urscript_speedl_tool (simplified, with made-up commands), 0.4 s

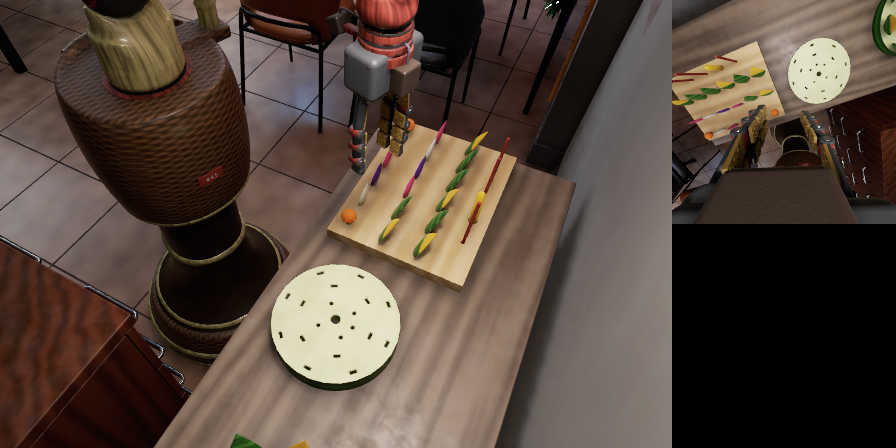R 52 498 512, -1 100 0, -72 -1 -70, 54. Base. Camera 1640, -1 80 60, 100 1 0

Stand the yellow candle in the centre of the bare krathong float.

speedl(in_tool([0.101, -0.262, 0.018, 0.02, 0.01, -0.07]), a=5)
rq_move(198)
set_base([0.000, 0.000, 0.000])
